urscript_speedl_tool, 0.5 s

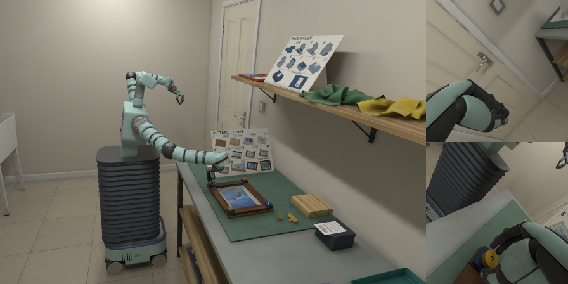R 29 739 1446, 1 100 0, -36 0 93, 32, tips 12 17 104, 20 62 105, 5 62 105. L -253 479 2337, 1 100 0, -96 1 -27, 0, tips 12 -36 104, 20 -41 105, 6 -43 105. Base. Camera 1635, 2 33 95, 100 -5 0

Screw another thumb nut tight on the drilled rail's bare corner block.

speedl(in_tool([0.000, 0.000, 0.000, 0.00, 0.00, 0.00]), a=5) # right
rq_move(247) # right
set_thumb([0.005, 0.050, -0.017]) # right
set_index([-0.004, -0.033, -0.009]) # right
set_middle([0.000, -0.033, -0.010]) # right
speedl(in_tool([0.000, 0.000, 0.000, 0.00, 0.00, 0.00]), a=5) # left
rq_move(255) # left
set_thumb([0.000, 0.000, 0.000]) # left
set_index([0.000, 0.000, 0.000]) # left
set_middle([0.000, 0.000, 0.000]) # left
set_base([0.000, 0.000, 0.000])
